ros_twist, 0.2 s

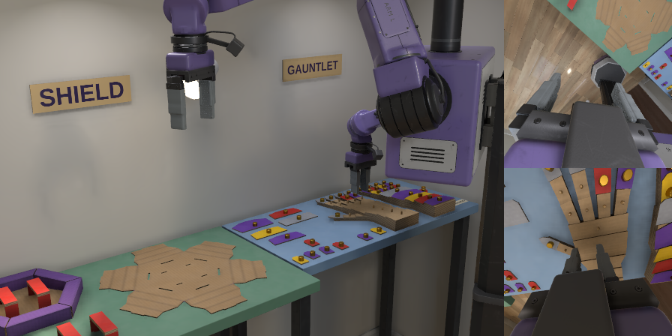R 343 -441 87, 0 1 -100, -48 -88 0, 30. L 444 381 468, 0 0 -100, 0 -100 0, 94. Base. Camera -135 1314 687, 42 -86 -28, -90 -44 -2

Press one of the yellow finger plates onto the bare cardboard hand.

right_twist: {linear: {x: -0.142, y: 0.182, z: -0.005}, angular: {x: 0.00, y: -0.01, z: 0.05}}
right_gripper: {position: 0.030}
left_twist: {linear: {x: 0.000, y: 0.000, z: 0.000}, angular: {x: 0.00, y: 0.00, z: 0.00}}
left_gripper: {position: 0.094}
cmd_vel: {linear: {x: 0.000, y: 0.000}, angular: {z: 0.00}}
